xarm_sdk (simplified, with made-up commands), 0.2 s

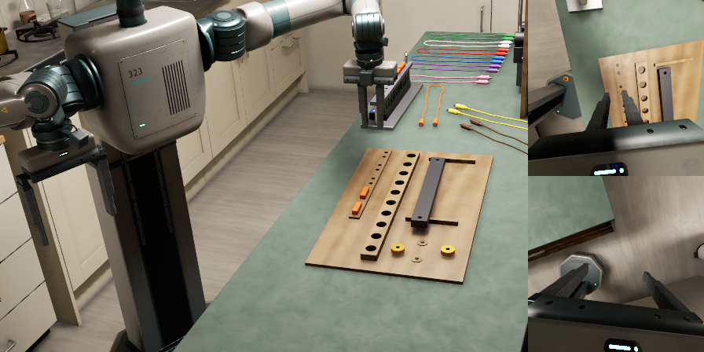R 457 -392 268, 0 0 -100, 0 -100 0, 128. L 368 467 132, -1 1 -100, 87 50 0, 29. Base. Camera 1668 -799 960, -73 50 -47, 61 78 -11
right.set_servo_cartesian([456.7, -392.3, 267.7, 180.0, 0.1, 0.0])
right.set_gripper_position(850)
left.set_servo_cartesian([367.7, 467.1, 131.7, -179.8, -0.5, 119.9])
left.set_gripper_position(191)
base.move(0.0, 0.0, 0.0)

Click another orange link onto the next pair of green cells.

right.set_servo_cartesian([456.5, -392.5, 267.6, 180.0, 0.1, 0.0])
left.set_servo_cartesian([412.6, 404.9, 122.3, -180.1, 0.2, 120.3])
